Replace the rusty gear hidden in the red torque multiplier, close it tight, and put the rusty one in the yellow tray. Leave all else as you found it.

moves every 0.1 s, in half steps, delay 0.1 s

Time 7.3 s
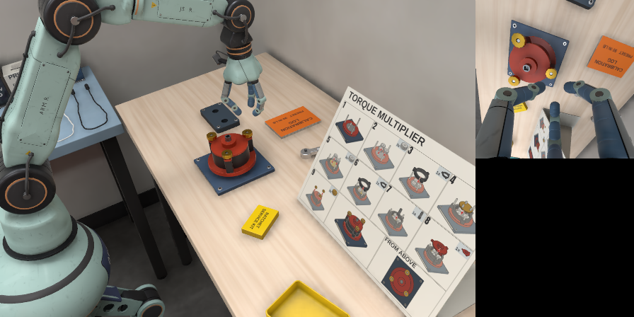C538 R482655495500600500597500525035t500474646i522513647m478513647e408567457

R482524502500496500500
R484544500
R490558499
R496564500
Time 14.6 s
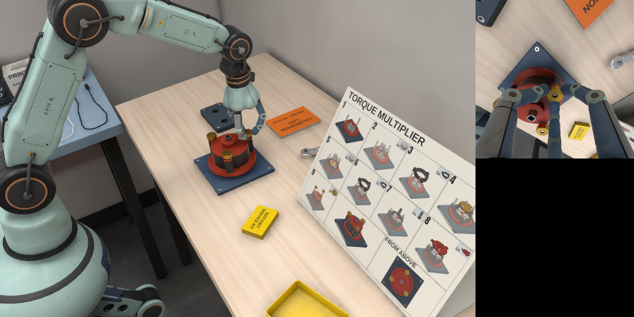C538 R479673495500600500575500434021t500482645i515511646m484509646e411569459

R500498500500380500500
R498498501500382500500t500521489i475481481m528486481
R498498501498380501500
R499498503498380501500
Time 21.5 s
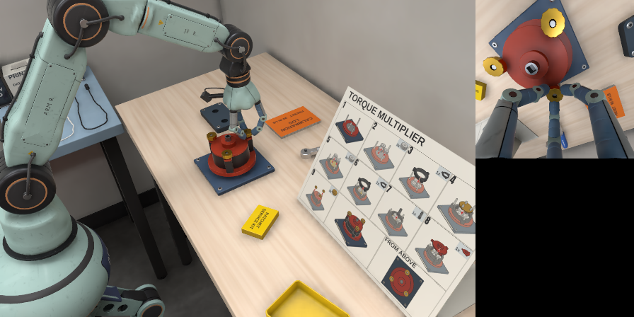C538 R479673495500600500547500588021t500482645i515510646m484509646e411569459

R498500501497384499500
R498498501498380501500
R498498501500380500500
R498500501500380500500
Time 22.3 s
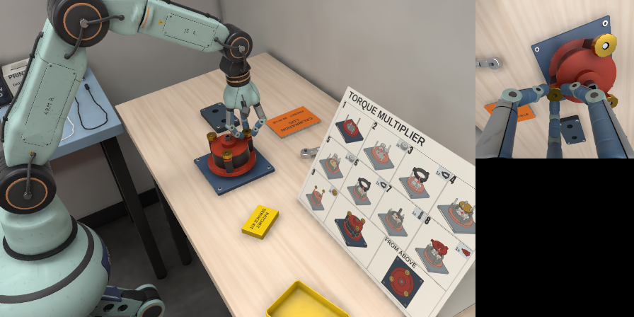C538 R479673495500600500404500528020t500482646i516509646m484509646e411569459

R498498501500430500500t500506498i492495497m508496497
R498500501500484500500t500499500i500501500m499500500
R500498500500546500500t500497500i502502500m497501500
R500498500500594500500t500496500i503502500m496502500
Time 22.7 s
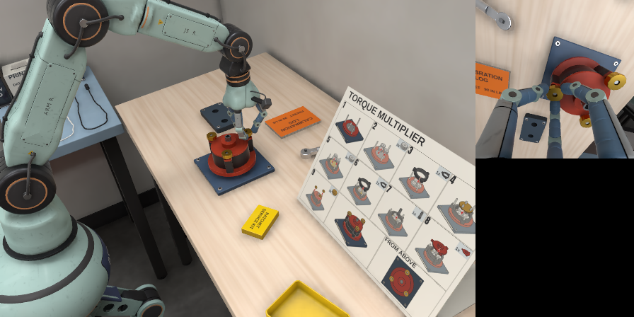C538 R479673495500600500403500477023t500480646i518510647m484509646e411569459

R501498502502616499500
R501498502502620499500
R502498499501620502500i502501500m498501500
R502498499501618502500t500499500m498501500
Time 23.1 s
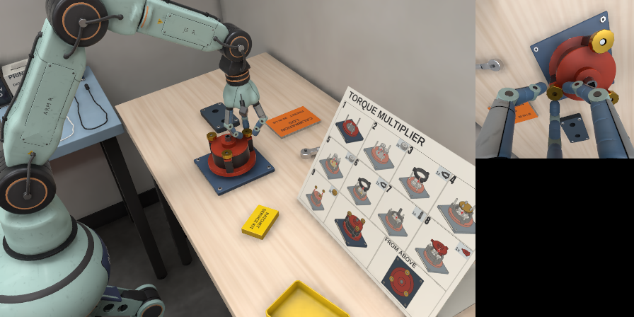C538 R479672495501600500415500553030t500476646i520511647m480511646e410569459

R500500500500620500500i501501500
R500500500502620499500t500499500
R500500500502618499500t500499500
R500500500500618500500
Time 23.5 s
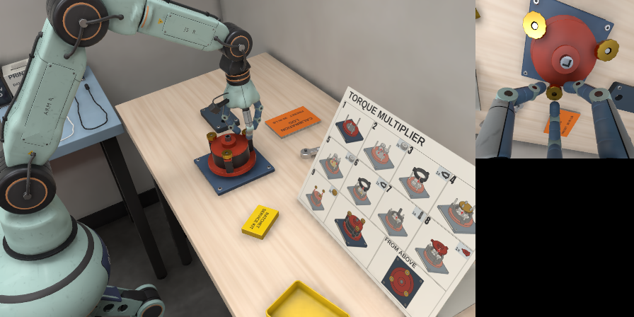C538 R479672495500600500488500599033t500475646i522512647m479512646e410569459

R500500500501618502500
R500500500503618501500
R500500500502618499500
R500500500502616499500
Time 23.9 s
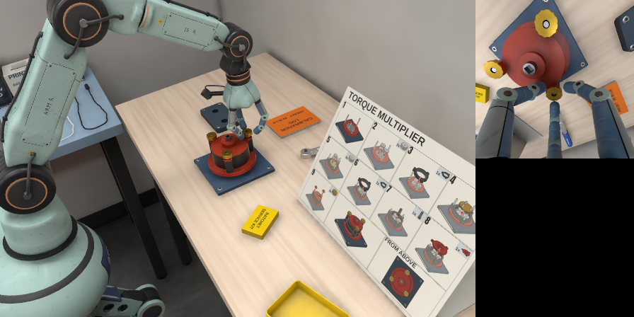C538 R479672495500600500571500571034t500475646i521512647m478512646e411569459

R500500500500620500500
R500500500501618502500
R500500500502618499500
R500500500502618499500
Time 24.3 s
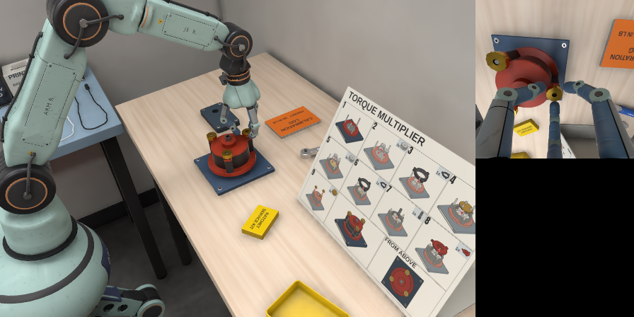C538 R479672495500600500599500490034t500475646i521512647m478512646e411569459

R500500500502618499500
R500500500502618499500
R500500500503620501500
R500500500501618502500
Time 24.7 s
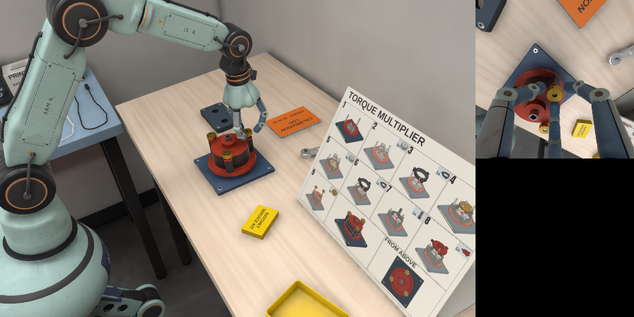C538 R479672495501600500554500416034t500475646i521512647m478512646e410569459

R500502500500620500500
R500502500500620500500
R497502499502620499500
R499502498502608499500t500504500i495497499m504498500
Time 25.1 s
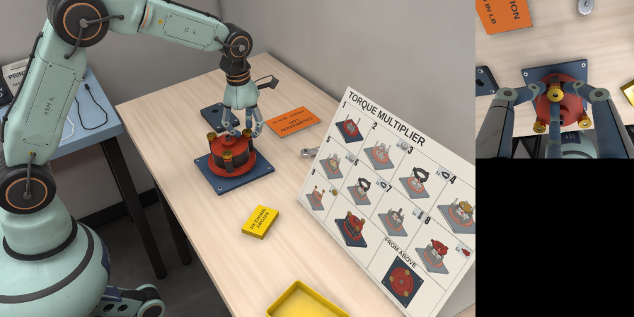C538 R479672495500600500467500406034t500475646i521512647m478512646e411569459

R500502500500566500500i495497499
R500502500500524500500t500504500i495497500
R500500500500504500500t500504500i499499500m504498500
Rt500504500i501500500
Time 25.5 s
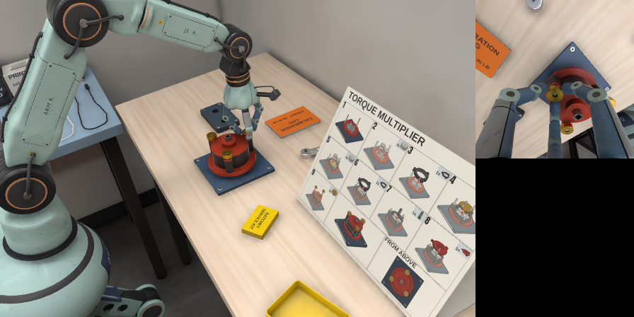C538 R479673495500600500424500435026t500479646i518510647m482511646e411569459

Rt500499500m501499500
Rt500508496i488493494m510494495
R500500500500492500500t500515492i479488489m518489489
R500500500500450500500t500514493i481489490m517490490
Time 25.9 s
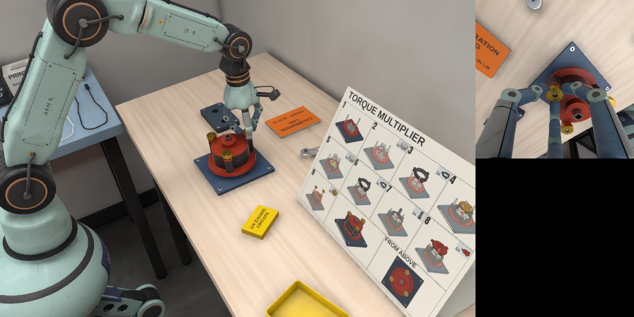C538 R479673495500600500425500434023t500481646i517510646m484509646e411569459

R500500500500406500500t500515493i480488489m519489489
R498498501498386501500t500516493i480487488m521489488
R498498501497382499500t500518491i477486486m524488485
R500500500500380500500t500521489i474484483m526487483
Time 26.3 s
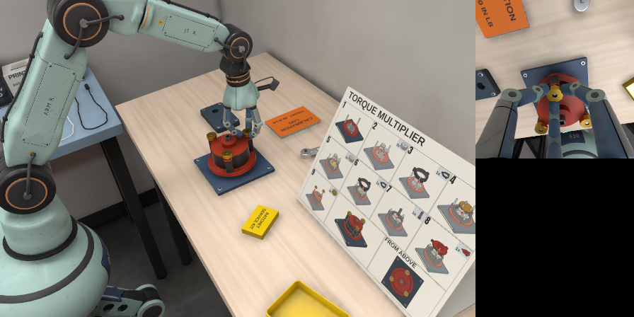C538 R479673495500600500484500401021t500481646i516510646m484509646e411569459

R500498500500382500500t500521488i473483481m527485481
R500498500500382500500
R498498501498382501500
R498498501498380501500
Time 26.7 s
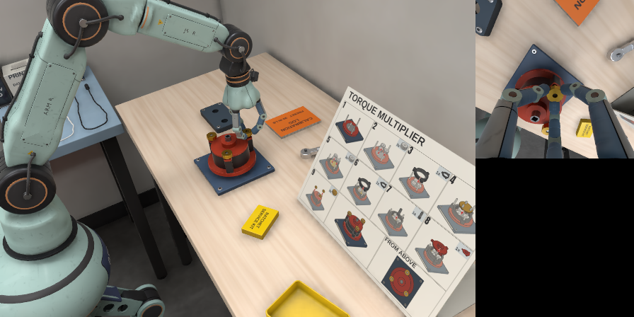C538 R479673495500600500567500426021t500482645i516510646m484509646e411569459

R500498500500380500500
R500498500500380500500
R498498501499382498500
R499498503497382499500
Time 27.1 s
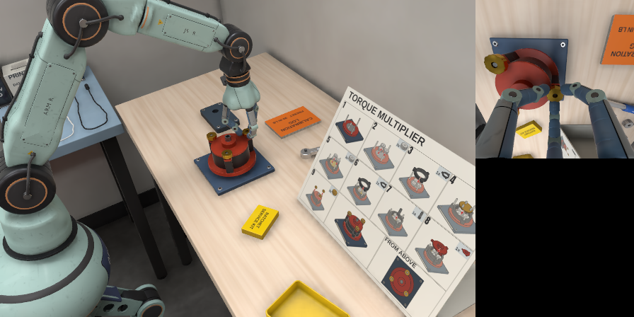C538 R479673495500600500600500507021t500482645i516510646m484509646e411569459

R499498503498384501500
R498498501498380501500
R498498501500380500500
R498498501500382500500t500521489i475482482m528486481
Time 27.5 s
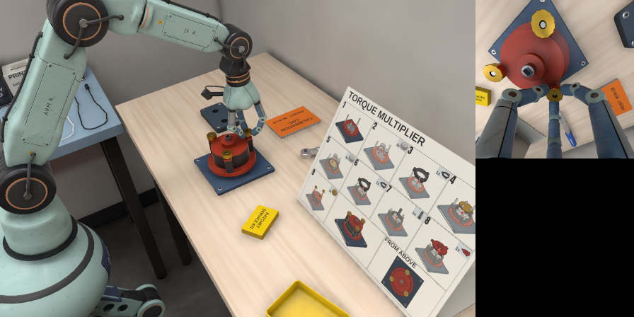C538 R479672495500600500557500582020t500482645i515510646m483508646e410569459

R498498501497380499500
R498498501497382499500
R498498501498380501500
R498498501498382501500
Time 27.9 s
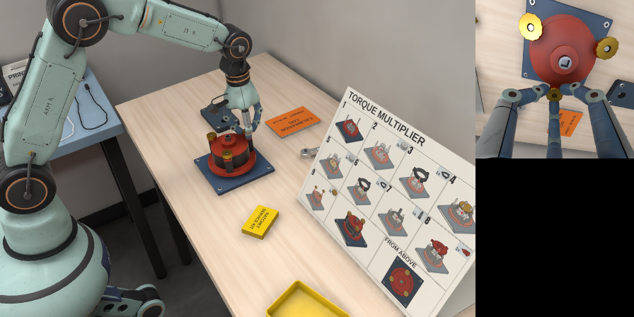C538 R479672495500600500471500596021t500481646i516509646m484508646e410569459

R498500501500382500500
R498500501500380500500
R500498500499382498500
R500498500499382498500
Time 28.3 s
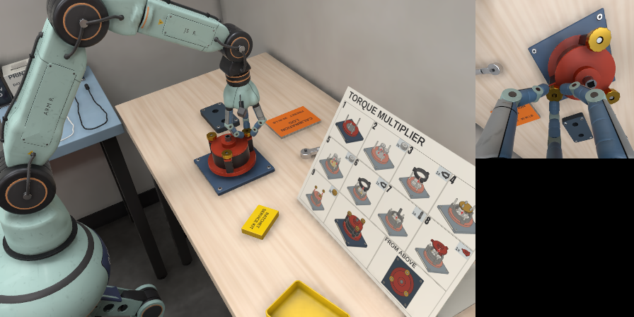C538 R479672495500600500407500537021t500481646i516509646m484508646e411569459

R498498501500390500500t500517492i480487488m521489487
R500500500498432501500t500506498i493495497m508496497
R500500500500484500500t500499500i500501500m499500500
R500498500500546500500t500497500i502501500m497501500
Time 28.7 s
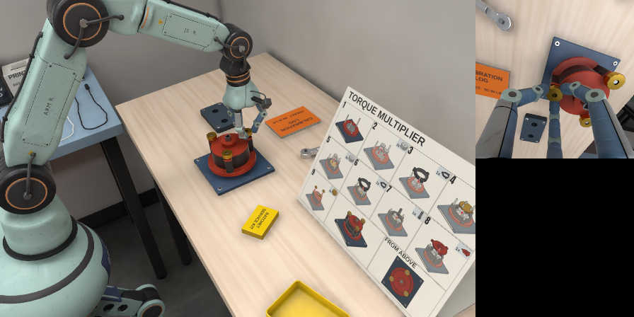C538 R479672495500600500403500475022t500481646i517509646m484509646e411569459

R500498500500594500500t500496499i503502499m496502499
R501498502502614499500
R501498502502620499500
R500498500500618500500t500499501i502501501m498501501
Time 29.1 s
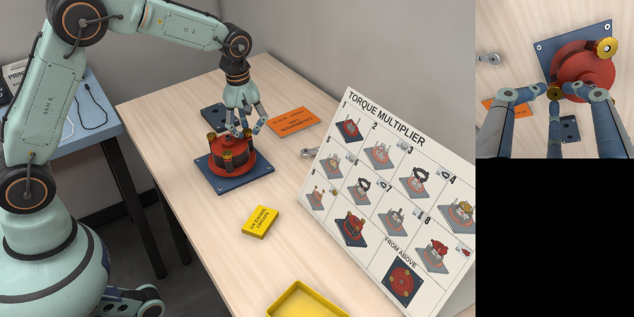C538 R479672495501600500409500543030t500476645i520511646m480511645e410569459

R500500500501618502500t500499501i502501501m498501501
R500500500503618501500t500499501m499502501
R502500499502620499500i501501500
R500500500500618500500m499501500
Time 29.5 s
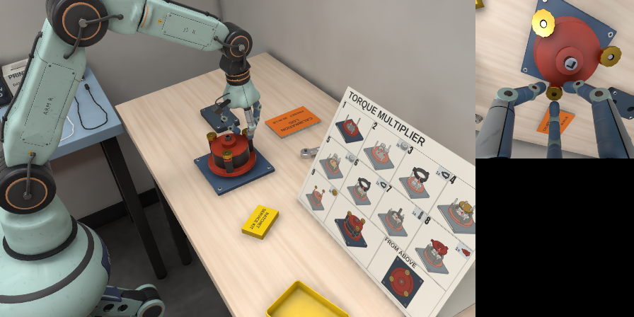C538 R479672495500600500477500597033t500475646i522512646m479512646e410569459

R500500500501618502500
R500500500502618499500
R500500500502618499500
R500500500501618502500
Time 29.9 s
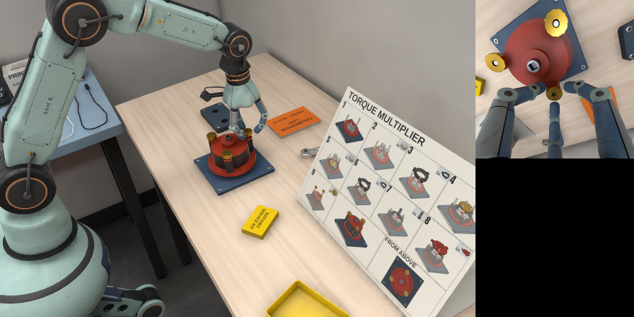C538 R479672495501600500562499578035t500475647i522512646m478513646e410569459

R500500500501618502500
R500500500502618499500
R500500500502618499500
R500500500502618499500
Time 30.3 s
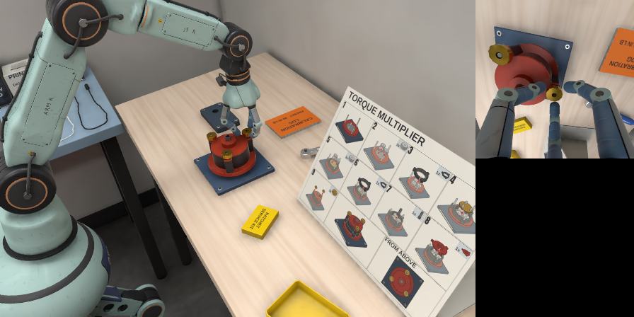C538 R479672495500600500600500501035t500475647i522512646m478513646e410569459

R500500500500618500500
R500500500501618502500
R500500500502616499500
R500500500502620499500
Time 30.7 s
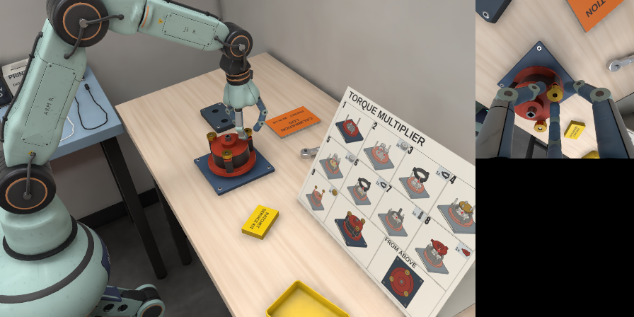C538 R479672495500600500564500423035t500475647i522512646m478513646e411569459

R500500500502620499500
R500500500500618500500
R500502500500618500500
R500504500502618499500
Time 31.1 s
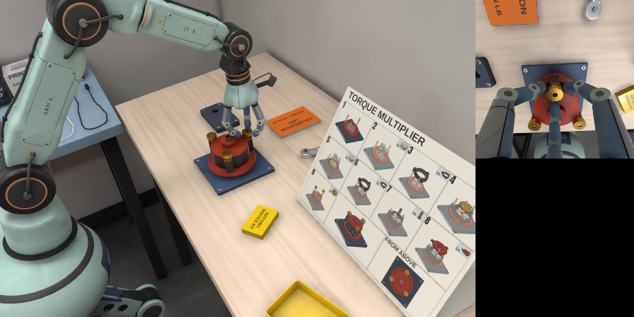C538 R479672495500600500479500402035t500475647i522512646m478513646e410569459

R499502498502610499500t500505500i496498500m504498500
R497500499500566500500
R498500501500524500500t500505500i496498500
Rt500505500i496498500m504498500
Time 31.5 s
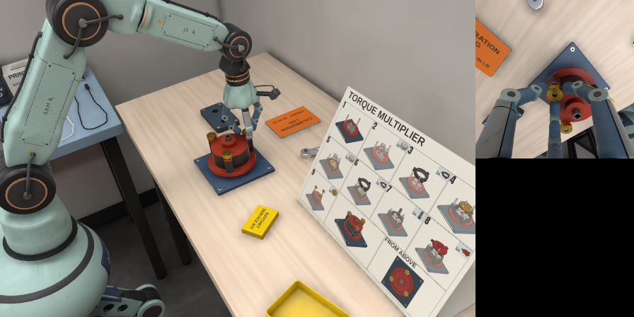C538 R479672495500600500425500434028t500479647i519511646m481511646e410569459

Rt500499500i499500500
Rt500499500m504498501
Rt500503499i498499499m501500500
R500502500500492500500t500512495i487492494m511494494
R500502500500450500500t500519492i479488488m519489488
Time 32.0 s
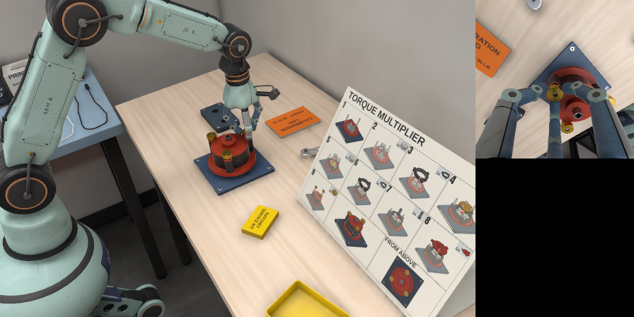C538 R479672495501600500425500434024t500480647i519511647m483510647e410569459

R499500498498406501500t500518491i478487487m520488487
R500498500498386501500t500518491i478486487m521488487
R500500500500380500500t500520490i476485485m523487485
R500498500500380500500t500522488i474483482m526486482
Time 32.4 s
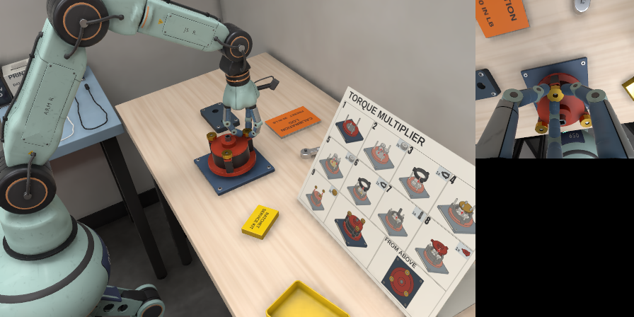C538 R479672495500600500485500401021t500482646i516511646m484509646e411569459

R500498500498382501500t500523487i473482481m527486481
R500500500498382501500
R500498500500382500500
R500498500500382500500
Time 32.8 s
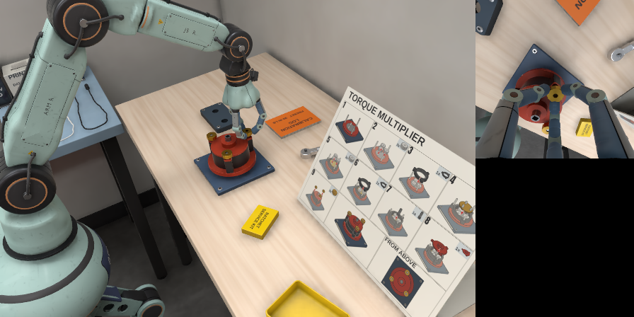C538 R479672495500600500568500426021t500483646i516511646m484509646e411569459

R501498502500382500500
R501498502499380498500
R501498502499382498500
R501498502498380501500
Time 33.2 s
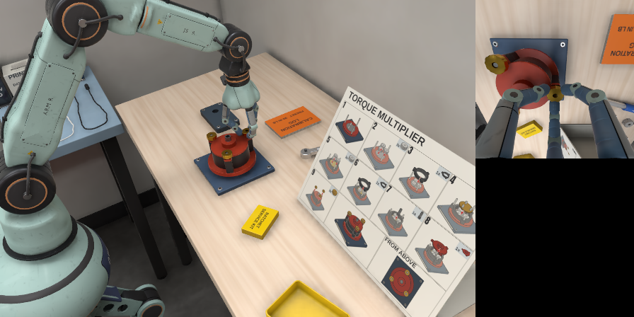C538 R479672495501600500600499506021t500483646i516511646m484509646e410569459

R501498502498380501500
R499498503500380500500
R499498503500382500500
R499498503499382498500m529487481
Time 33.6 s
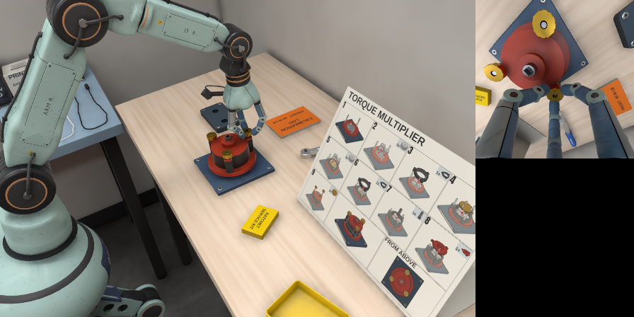C538 R479672495500600500557500582020t500482646i515511646m484509646e410569459

R499498503499382498500
R499498503498382501500
R499498503498382501500
R497496502499380498500
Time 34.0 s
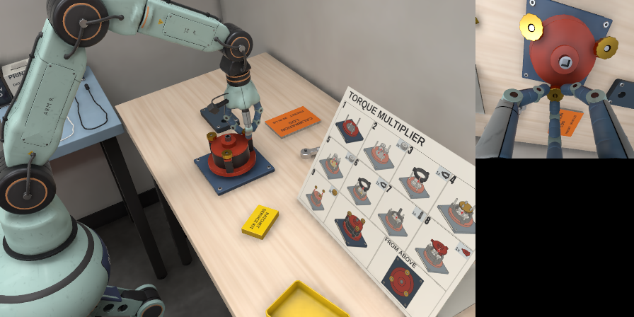C538 R479672495500600500471500596020t500482646i516510646m484509646e411569459

R497496502499382498500
R497496502498380501500
R498496501498382501500
R498498501500380500500
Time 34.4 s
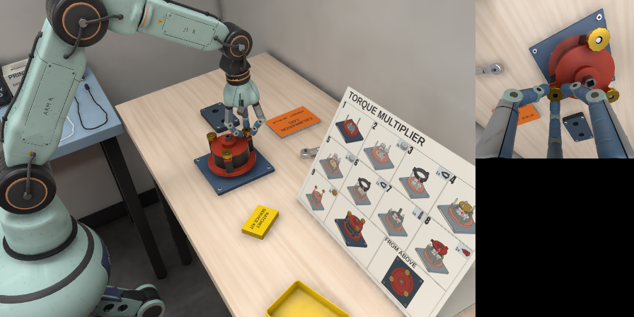C538 R479672495500600500407500538020t500482646i516510646m485510646e410569459

R498496501500388500500
R497488499500432500500
R501478502500478500500
R516476507500514500500t499520489i475485483m524487484
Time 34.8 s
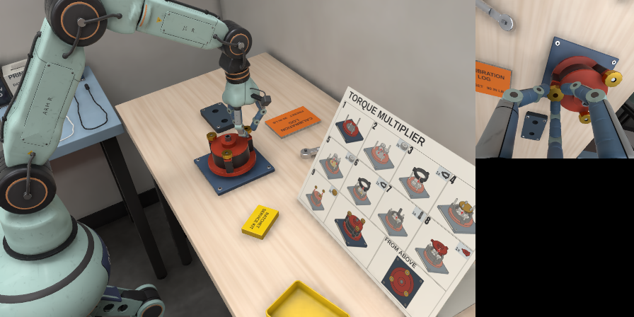C538 R479670495500600501403500475020t500483646i517510646m485510646e410569458

R536482513500534500500t499516492i479488488m519490489
R560496522500552500500
R577510530500568500500i479488487
R573536531500572500500t499518491i476486485m521488487
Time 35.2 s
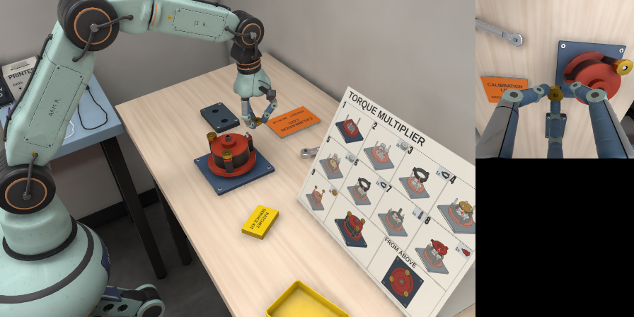C538 R489667499500600500400500505021t500483646i517510646m485510646e414573460

R560560525502574499500t499520489i473485482m524486484
R543580516502576499500t499523488i471484480m526485482
R525590510502574499500
R510578505501558497500
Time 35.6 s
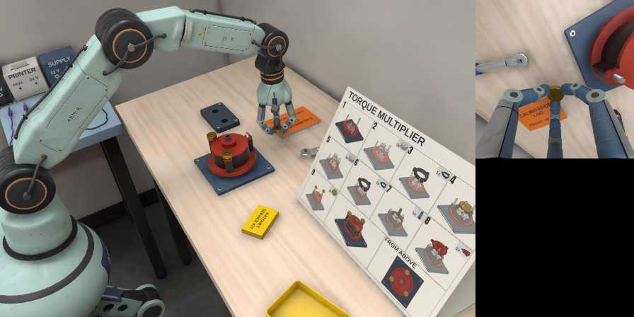C538 R500681504499600500419499558021t500483646i517511646m485510646e427587466

R504556502501536497500
R500534500500518500500
R500522500500506500500t500517492i477486486m521489488
Rt500506498i492495497m508496497
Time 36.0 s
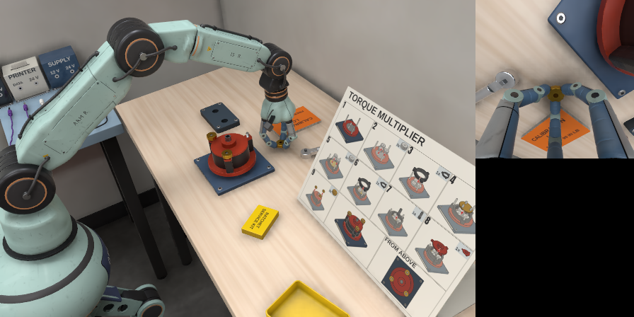C538 R501692504500600500435500576021t500483646i516511646m485510646e431593468

Rt500499500i501501500m499500500
R499500498t500497500i503502500m497501500
Rt500496499i504502499m496502499
R500500500t500493500i505502500m495503500
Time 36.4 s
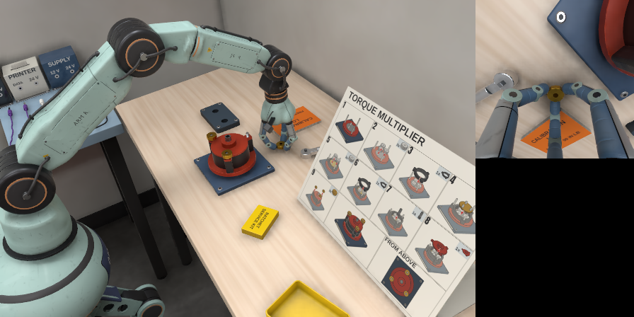C538 R501693504500600500435500576026t500480647i519512647m482511646e431593468

Ri503501500
R500498500
R500486500t500499500m499500500
R500468500500504500500t500501500i500499500
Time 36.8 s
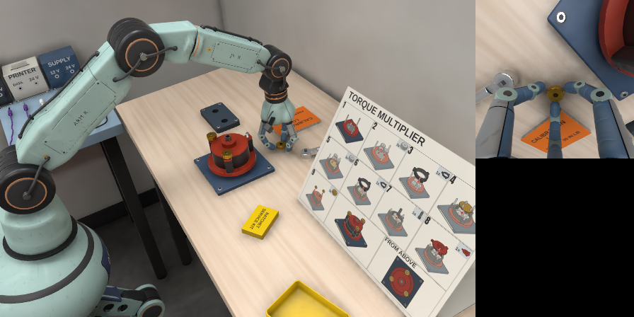C538 R501693504500600500435500576036t500474647i522514646m478513646e431593468

R496442500500528500500t500501500
R486422497500556500500
R463406492500582500500
R437406489501596502500
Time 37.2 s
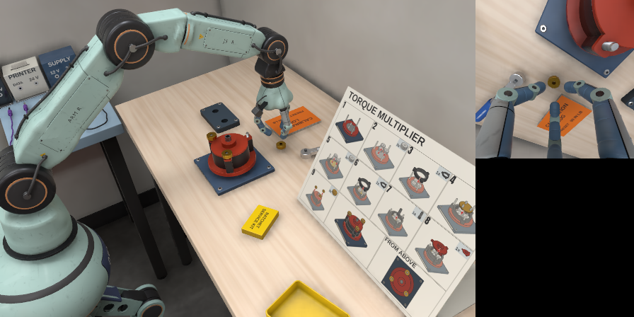C538 R499679504501600500460500592035t500475647i522513646m478513646e427588467

R410422487503604501500
R391444482501606502500
R381466481501604502500
R380484480501602502500
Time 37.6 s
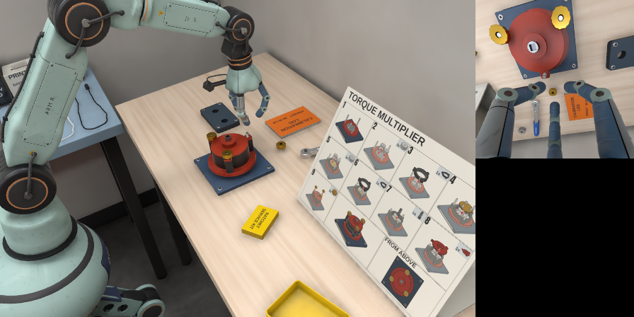C538 R479664500501600501536499593035t500475647i522513646m478513646e411570460

R388504482499594503500
R406524485500582504500
R444540492501560502500
R475548497501538502500
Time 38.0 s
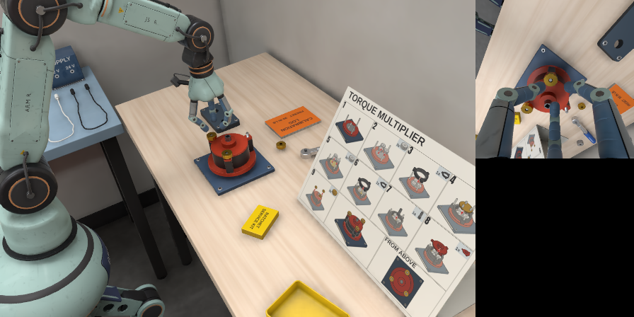C538 R457666496501600500586499551035t500475647i522513646m478513646e395559454

R492540498499518503500
R499526498t500505500i496498500m504498500
R500512500
Rt500505500i496498500m504498500
